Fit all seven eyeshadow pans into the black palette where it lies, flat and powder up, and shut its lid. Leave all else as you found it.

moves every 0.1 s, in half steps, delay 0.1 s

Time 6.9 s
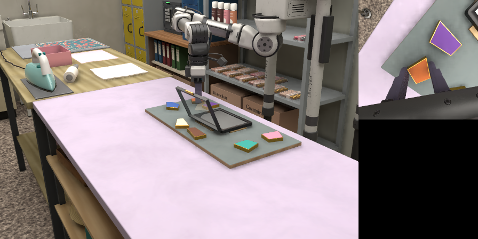C522 R513614577499600500491500400038e502554667

R507462483502514499500
R517456462500534500500
R527466443500554500500
R534476426499570498500
R535484419499578498500e490486415
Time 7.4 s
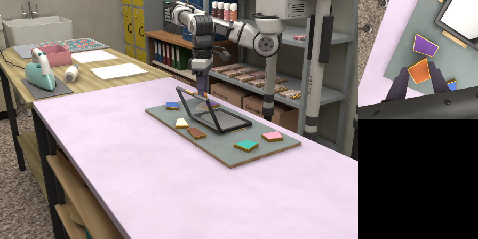C522 R517606569500600501463500407038e502547659

R537490418499582498500e491496412
R535496419499582498500e491508412
R532502423497578499500e495512420
R530510431498570501500e499508428
R521522449500552500500
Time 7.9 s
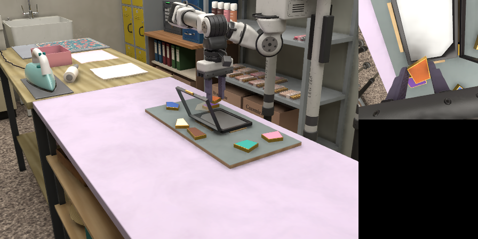C522 R526604548500600499412500452038e500546637

R513526469500532500500
R506520486
R502508495497504499500
hold
hold
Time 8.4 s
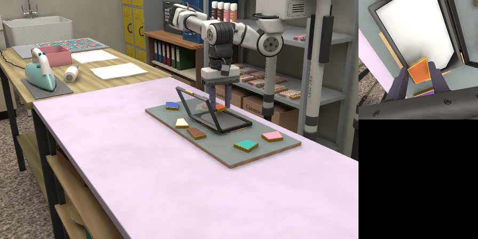C522 R528609542500600499404500471038e501547629

R501500502
R499502503
R497506504
R499510503
R501512502
R500512500
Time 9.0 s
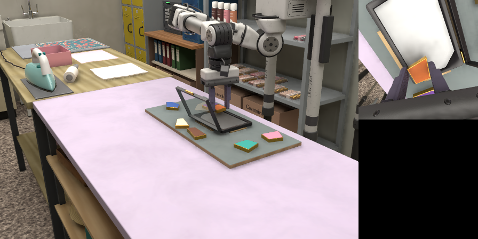C522 R528610543500600499404500471038e501548630

R500510500
R499510503
R501508506
R501504506
R502502504502500499500
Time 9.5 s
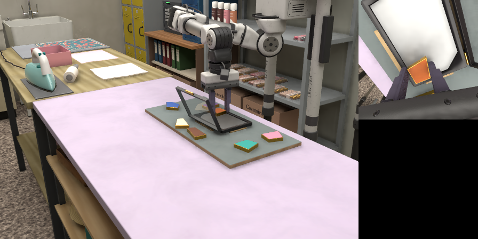C522 R528612543500600498404500471038e500549630

hold
hold
R500500500500500500500
hold
hold
hold
R500500500500500500506
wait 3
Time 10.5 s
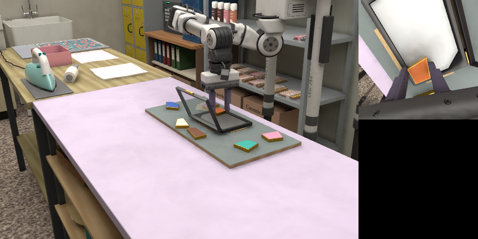C522 R528612544500600499404500470038e500548630

hold
R500492500
R500480500500500500525
R505470488500498500500
R513466469500496500500
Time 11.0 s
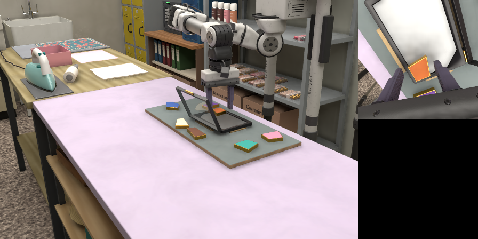C522 R528610544500600499404500471065e500548630

R525468434502488499500
R532474405502480499500
R534484382500470500500
R530492375500464500500
R523500369501462502500
